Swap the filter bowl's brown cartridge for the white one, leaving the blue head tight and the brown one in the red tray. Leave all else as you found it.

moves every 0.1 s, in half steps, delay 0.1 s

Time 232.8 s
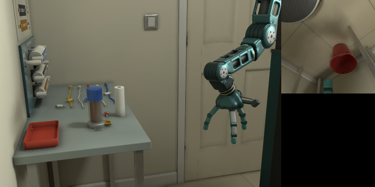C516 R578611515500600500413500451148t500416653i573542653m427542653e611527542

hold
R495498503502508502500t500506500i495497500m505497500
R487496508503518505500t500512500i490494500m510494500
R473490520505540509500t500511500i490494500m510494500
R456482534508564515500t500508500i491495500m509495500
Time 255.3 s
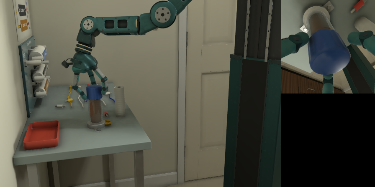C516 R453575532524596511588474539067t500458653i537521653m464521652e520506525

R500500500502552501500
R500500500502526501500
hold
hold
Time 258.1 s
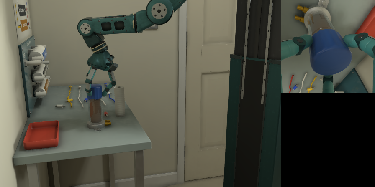C516 R454575531476597491409474467053t500465651i530517651m469518651e516502525

R494498505499394502500
R495496503499394502500
R495496503499396502500
R496498501499396502500
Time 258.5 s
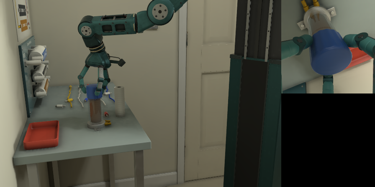C516 R453575532490597476460474412054t500465651i530517651m469518652e517504524

R496498501499396502500
R496496499499394502500
R496498499499394502500
R497498497500396500500
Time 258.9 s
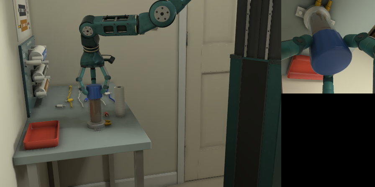C516 R453575532508597475526474407054t500465651i530517651m469518652e518505524

R497498497500398500500
R499498498498402499500
R499498498498424501500
R501498498498450501500
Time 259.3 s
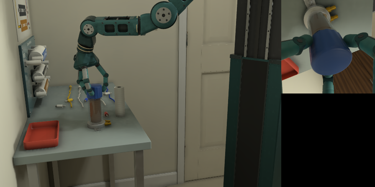C516 R453575532524597489587474458054t500465651i530517651m469518652e520506524

R500498500500474500500
hold
hold
R500498500498502499500t500517494i478487490m522488491
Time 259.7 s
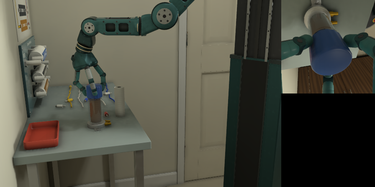C516 R453575532524597494593475473053t500465651i530517651m469518652e520507524

Rt500506499i492495498m508496498
R500498500501504498500t500499500i501500500m499500500
R500498500501506498500t500499500
R502498501499516502500t500499500i501501500m499500500
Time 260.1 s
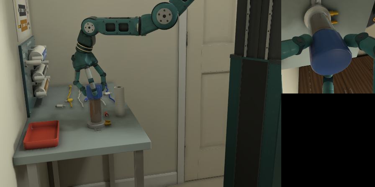C516 R453575532525597493593474472056t500464652i531518652m468519652e520507524

R502498501501530504500t500498500i501501500m499501500
R504500501504554507500t500497500i502501500m498501500
R504500499508574509500i502501500m498501500
R504498499510584509500i502501500
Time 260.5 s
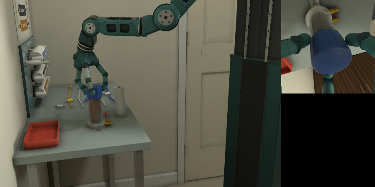C516 R453574532519597488584478450061t500461652i533519652m466520652e522508523

R502498499512588510500t500499500i502501500
R502500499515590507500t500499500m499501500
R501498498515592505500t500498500
R499498498516588503500
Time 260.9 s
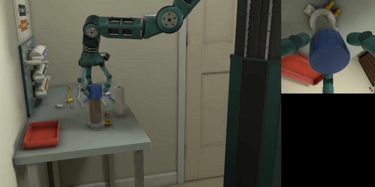C516 R453574532505599489536488407065t500459652i535520652m465520652e523509520

R499498498515580500500t500499501i501501501
R501498498511562499500
R501498498507540498500
R501498498502520499500
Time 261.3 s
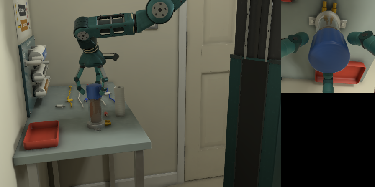C516 R453574532499600499478499402067t500458653i537521653m464521652e514501517

hold
hold
hold
R500500500500498500500t500503500i497498500m502499501
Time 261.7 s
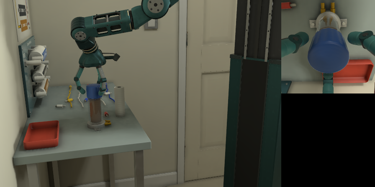C516 R453574531500600500470500405067t500458653i537521653m464521652e511497516

Rt500509500i492496500m507496501
R500500500500496500500t500503499i497498499m503498500
R500500500500494500500t500511497i486492496m514492496
R500500500500480500500t500506499i493496498m507496498
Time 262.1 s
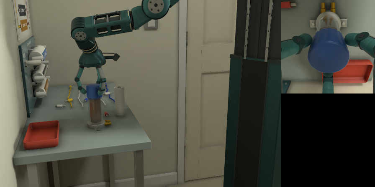C516 R453574531500600500471500404057t500463653i532519653m468519653e512498516

R500500500500458500500t500515496i482490494m518489493
R500500500500430500500t500523492i471483487m529483487
R501500498500406500500t500525490i468482484m531482484
R502500499500394500500t500525490
